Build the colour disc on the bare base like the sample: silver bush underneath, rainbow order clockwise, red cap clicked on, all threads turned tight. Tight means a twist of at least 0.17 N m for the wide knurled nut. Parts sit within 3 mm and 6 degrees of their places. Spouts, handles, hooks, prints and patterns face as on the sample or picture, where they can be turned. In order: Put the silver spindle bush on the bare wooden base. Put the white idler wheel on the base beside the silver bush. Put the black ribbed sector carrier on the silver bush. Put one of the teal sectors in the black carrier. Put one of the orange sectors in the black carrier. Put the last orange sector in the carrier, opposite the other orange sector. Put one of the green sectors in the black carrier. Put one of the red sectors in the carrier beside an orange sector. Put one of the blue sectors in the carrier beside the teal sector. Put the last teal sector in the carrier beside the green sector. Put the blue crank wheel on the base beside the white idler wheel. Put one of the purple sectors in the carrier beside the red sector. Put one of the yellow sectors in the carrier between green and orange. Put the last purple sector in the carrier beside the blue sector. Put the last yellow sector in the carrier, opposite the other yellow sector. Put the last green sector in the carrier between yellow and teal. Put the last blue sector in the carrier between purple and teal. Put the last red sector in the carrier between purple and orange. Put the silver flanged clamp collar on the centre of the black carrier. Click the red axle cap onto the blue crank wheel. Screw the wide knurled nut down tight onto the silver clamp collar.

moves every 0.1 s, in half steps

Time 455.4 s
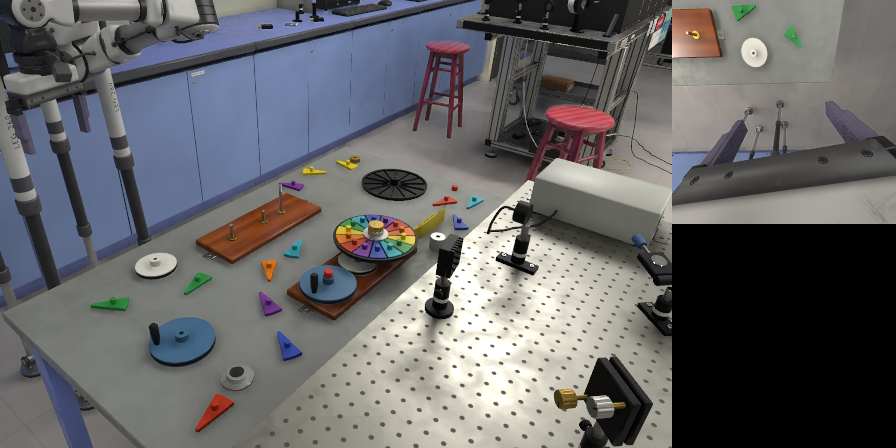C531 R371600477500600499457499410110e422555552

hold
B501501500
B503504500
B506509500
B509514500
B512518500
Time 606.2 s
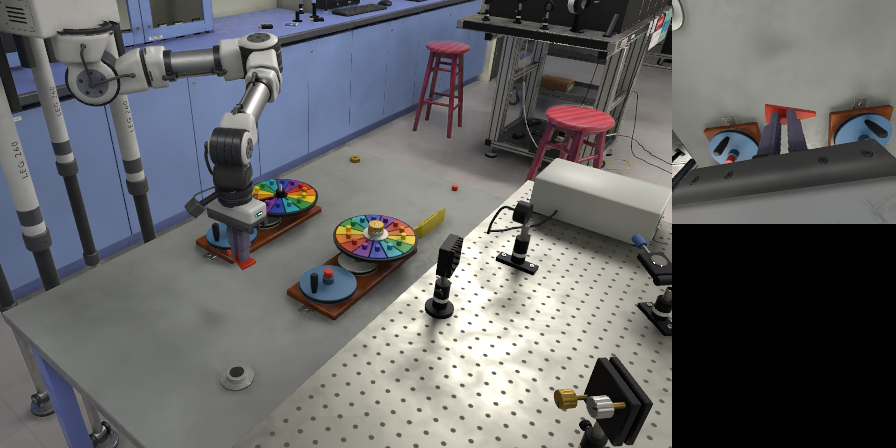C531 R455653467501600499420501561010e456577556

R500482620501584502500
R500482620501584502500e449486616
R500484620500586500500e438480612
R499484618500586500500
R500484617500586500500
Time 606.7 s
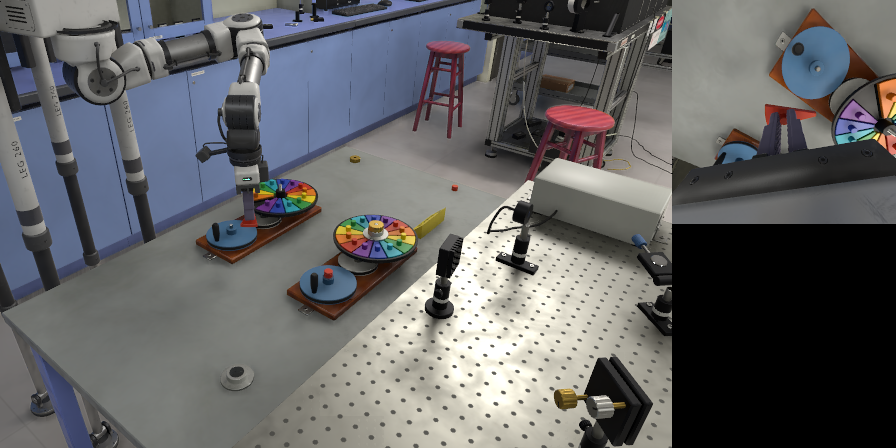C531 R455649496501600499478501598010e441573588

R502484618503586500500
R502486618503586500500e407488589
R499492612501582502500e405496580
R498516591500566500500e422510559
R500540564500548500500e448522538
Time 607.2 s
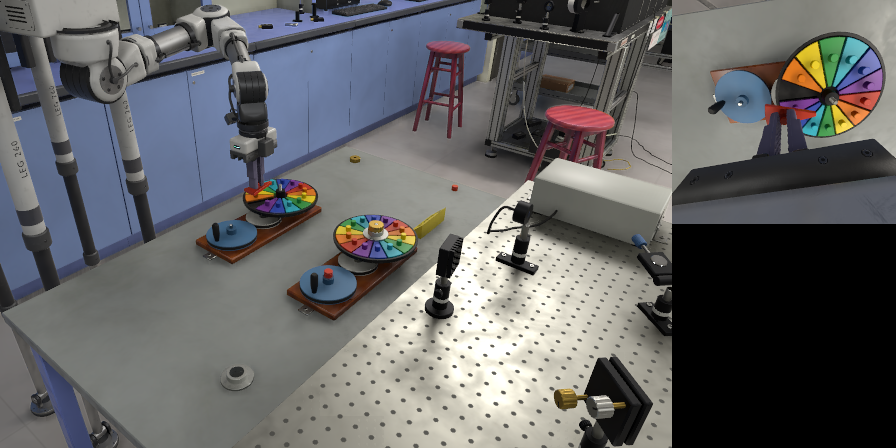C531 R455647528501600500555500583010e417573610

R500548533501526502500e481522515
R501542512
R500526500502502499500
hold
hold
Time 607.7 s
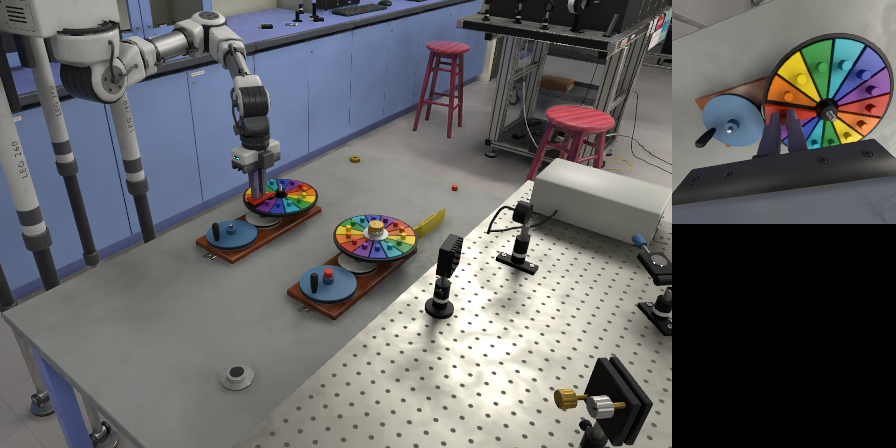C531 R455656533500600500565500576010e415577612

hold
R500510500
R500518500
R500520500
R500514500500500500506
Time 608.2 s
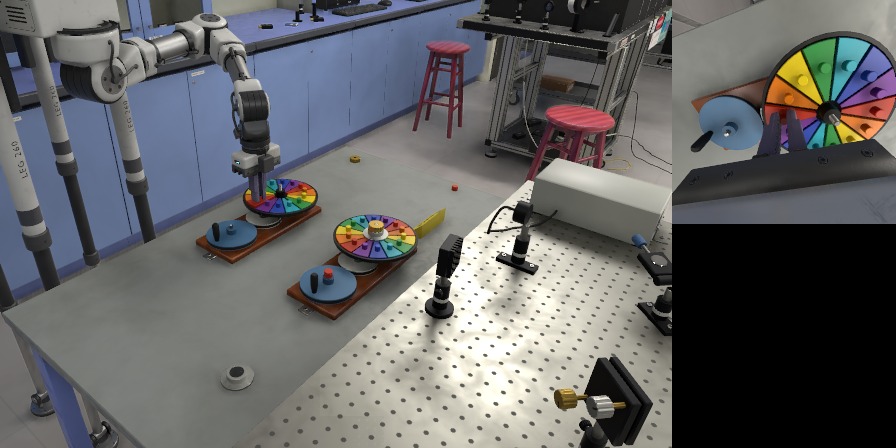C531 R455658533500600500565499576010e415579612

R500508500
hold
hold
hold
hold
R500480500498500501536
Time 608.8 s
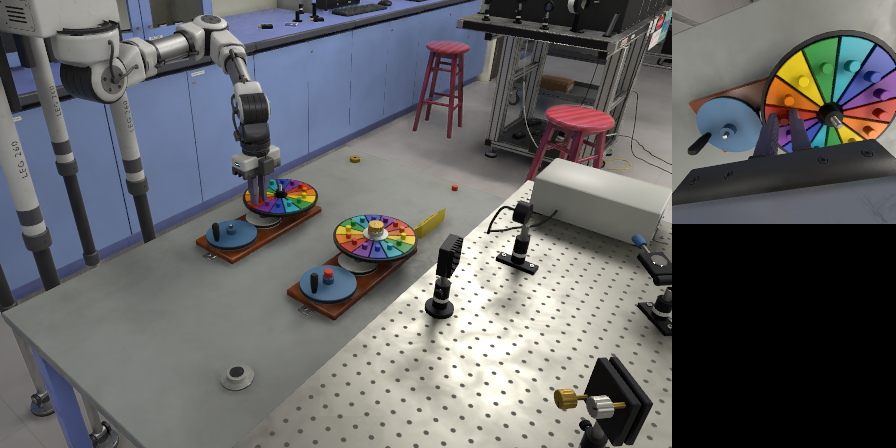C531 R455660533500600500565499576016e415580612

R500462497
R500458477500500500500
R503470452
R504488418500498500500
R506504391e594506426
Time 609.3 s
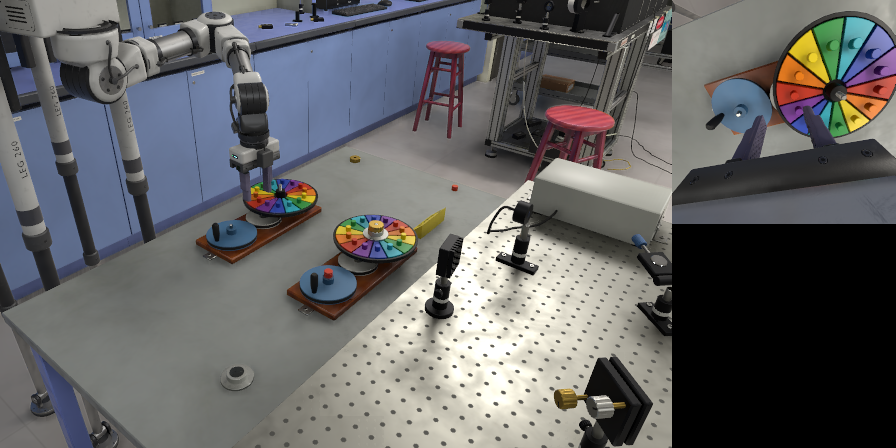C531 R455652523500600500564500576052e423577606

R506514378500498500500e603510404
R506516378500498500500e593516401
R506514378500498500500e584518393
R506512378499496498500e573518389
R505516377e563520386
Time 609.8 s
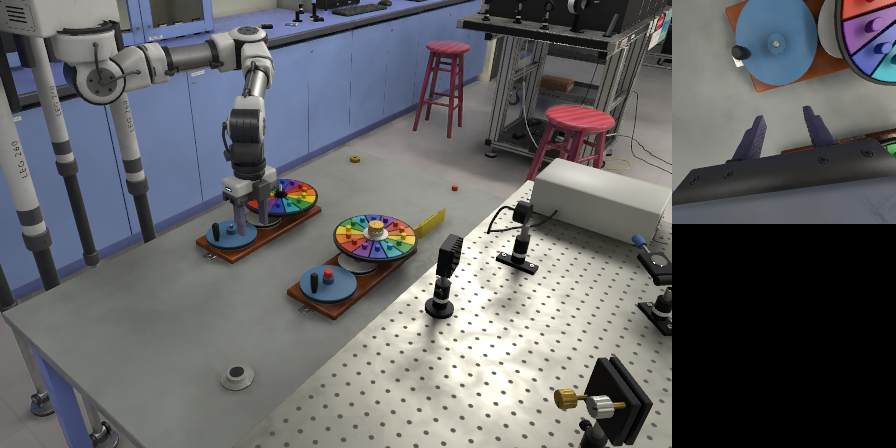C531 R457655490500600500563500578052e447581579

R506516378e552522382
R506514378500498500500e544522384
R506514378e534522384
R506514378499498498500e524514382
R506516378499498498500e514516382
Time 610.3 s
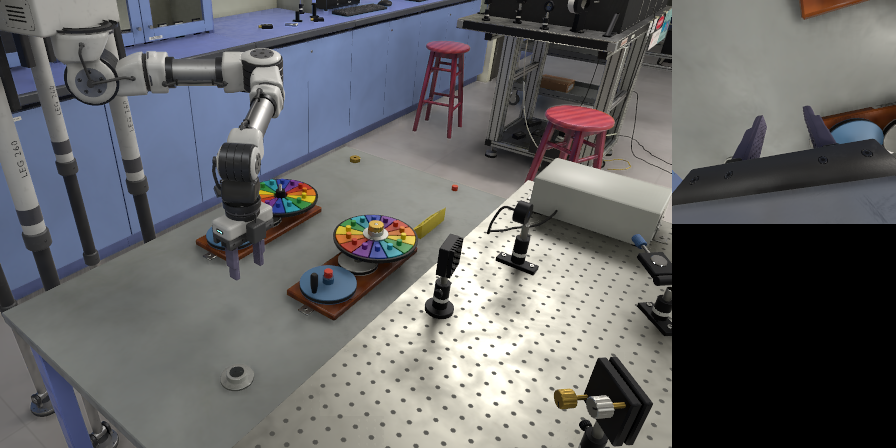C531 R458659460500600500561500579052e458586547

R507514377497496500500e505516384
R507514377e497518383
R507514377499498498500e487516377
R507516380e479518376
R507516383499498498500e471516385
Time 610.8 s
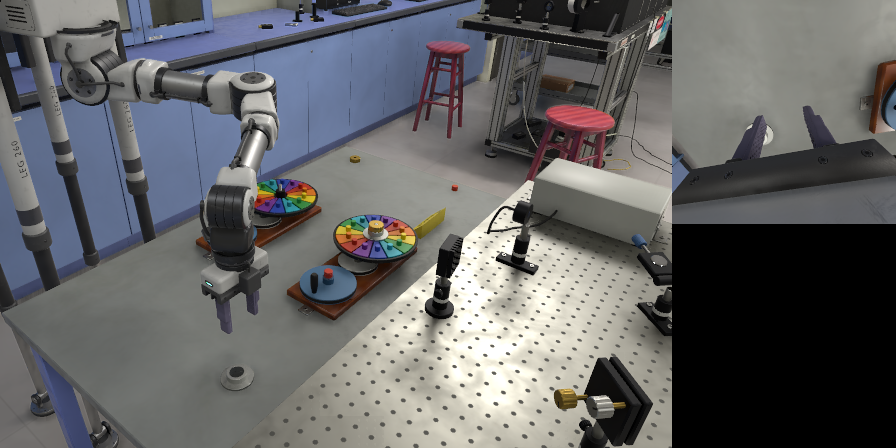C531 R460663424500600500559500581052e457591514

R506518391e464518393
R507522421499498498500
R505526455
R505520483
hold
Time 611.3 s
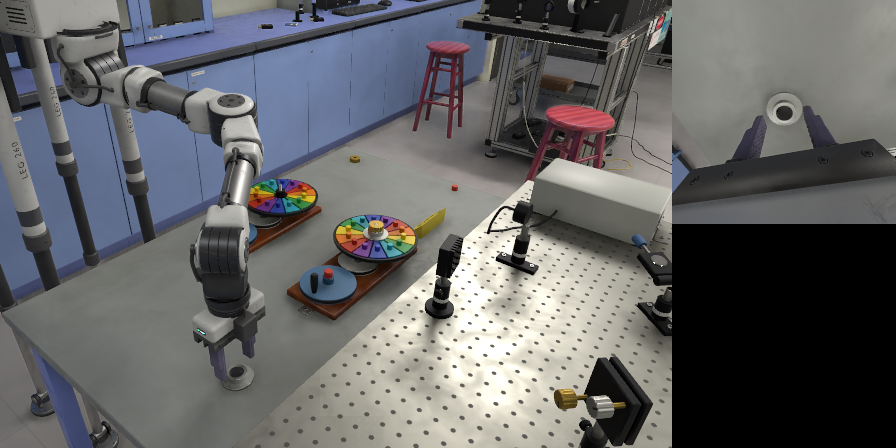C531 R461668406500600500558500581052e450595496

hold
hold
R502512499
R502526499
R500528500
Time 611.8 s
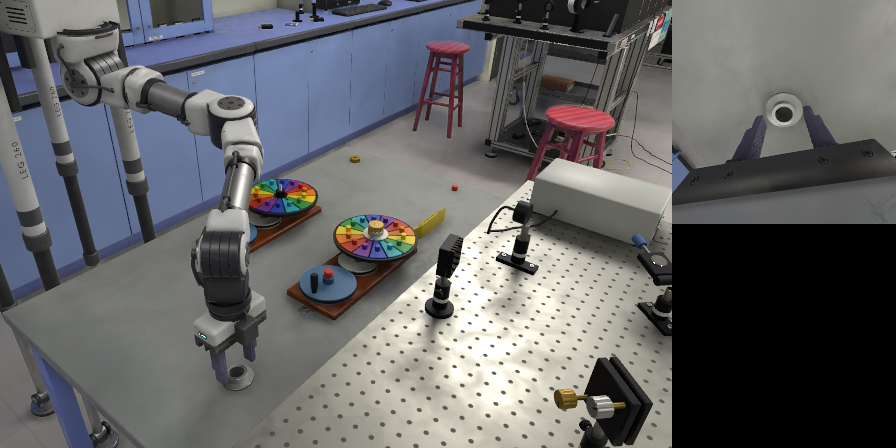C531 R461671406500600499558500581052e450597495

R501522502
hold
R500504500
R500500500498500501478
hold
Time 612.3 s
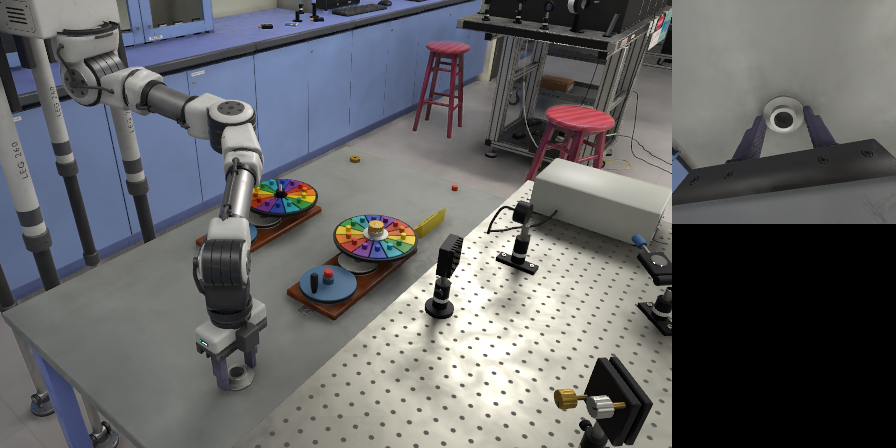C531 R461674406500600499558501581052e449598495

R500500500500500500500
hold
hold
hold
hold
hold
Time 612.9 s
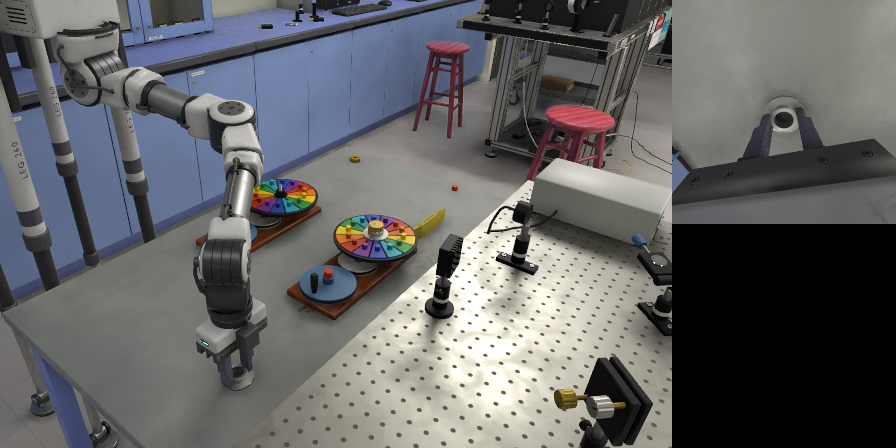C531 R461674406500600499558501581034e449598495

R500482510500500500495
R501464524e515476526
R503456559500498500500e530468563
R505460593e538468597
R506470615e536476614
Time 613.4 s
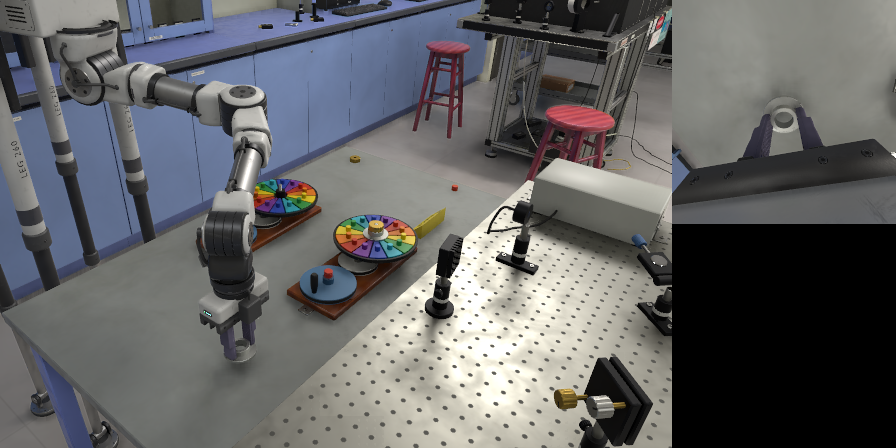C531 R461667415501600499558501582034e455593508

R505476623501498502500e527480619
R504478624e518480620
R505480626501498502500e509482625
R507480625501498502500
R507478625e491478621
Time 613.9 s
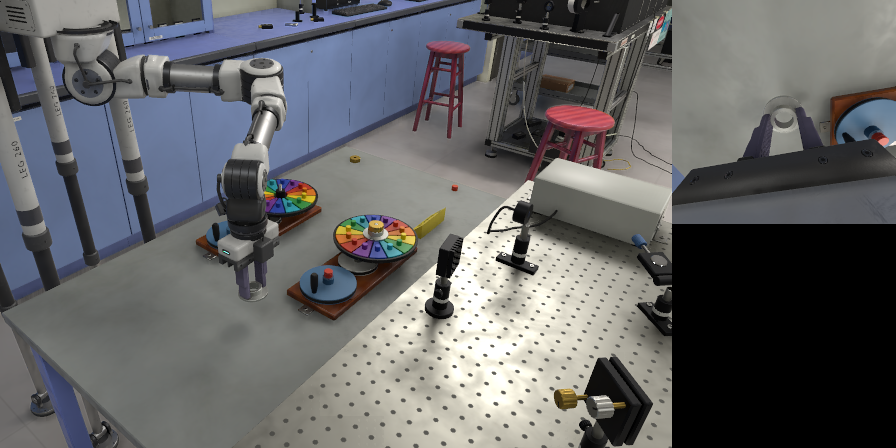C531 R463661447500600499556501583034e459588541

R505480626501498502500
R505480626
R507480625501498502500e463476618
R507478625e455474611
R507478625e445478612
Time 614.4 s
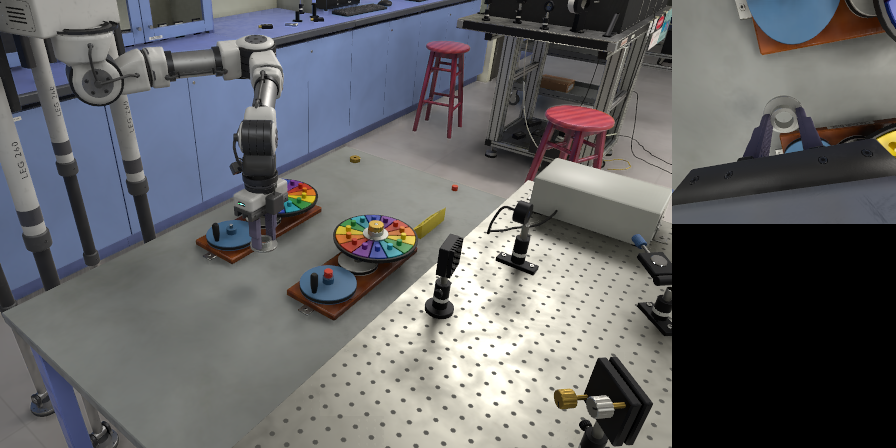C531 R464655484500600499555501583034e450582573

R505480623500498500500e436478609
R505482623
R507478622503498500500
R505478623503498500500
R505480623500498500500e411482581
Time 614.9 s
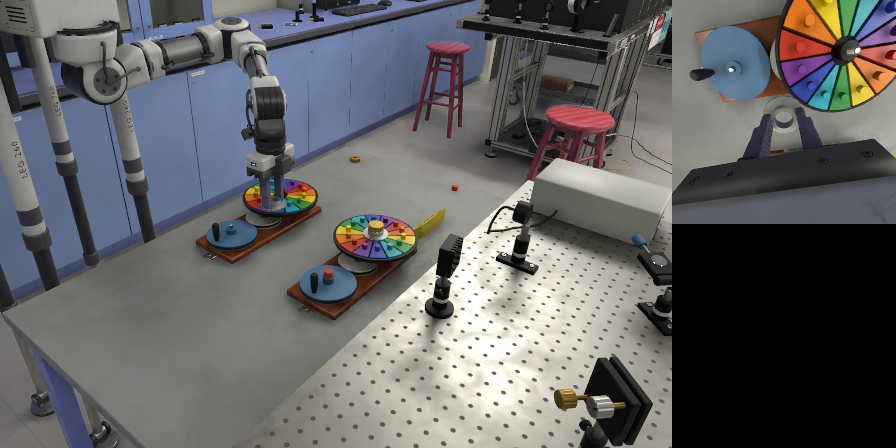C531 R466649517500600500554500584034e430578600

R506484620500498500500e410482571
R505488610e418488557
R503500582501498502500
R503512549
R502512522
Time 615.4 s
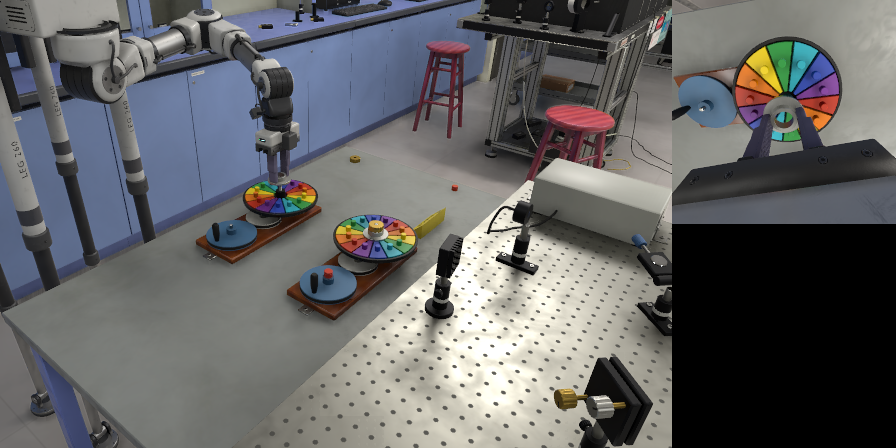C531 R467648542500600500552500585034e412576613

R501506507
hold
hold
R502508499
R502518499
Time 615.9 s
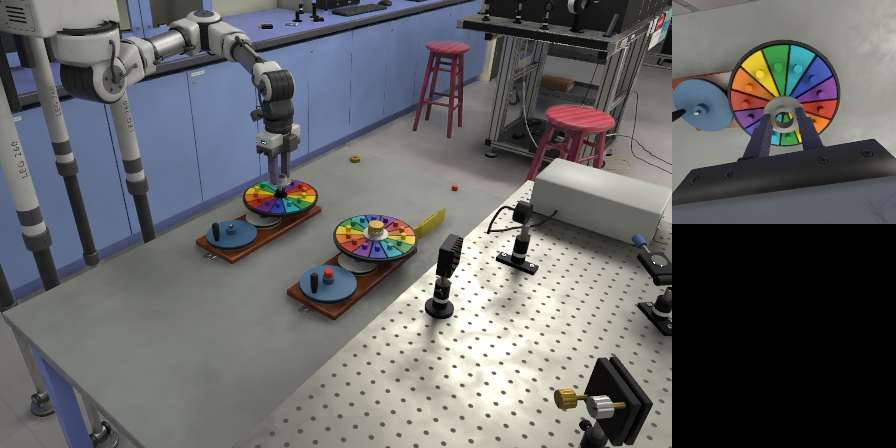C531 R467650542500600500552500585034e412577613

R502522499
R500524500
R500526500
R500526500
R500522500
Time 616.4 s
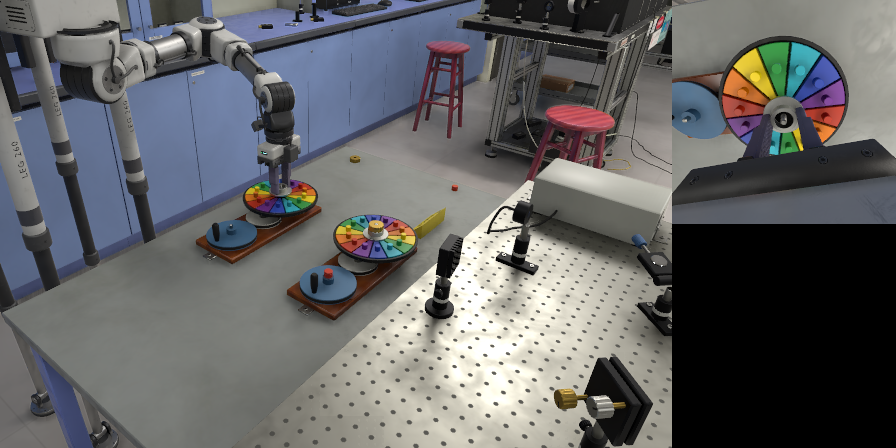C531 R467657543500600500552500585034e412581613

R500516500
R500508500
hold
hold
R500500500500500500510
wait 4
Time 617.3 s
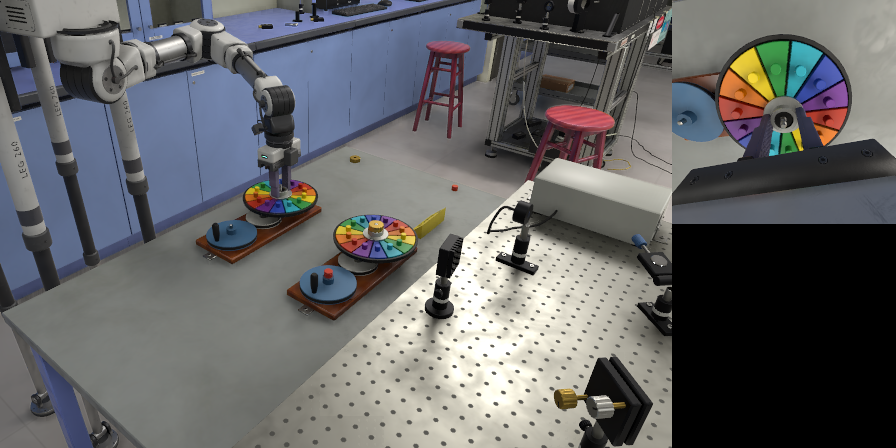C531 R467658543500600500552500585034e413582613

hold
hold
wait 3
R500480500
R500458500
R500450500
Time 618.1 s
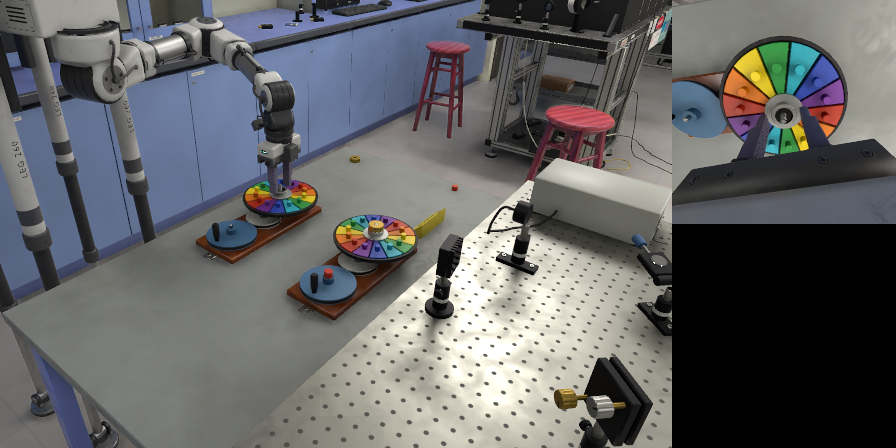C531 R467654542500600500552500585044e412580613

R500456500
R500474500
R500490500
hold
hold
hold
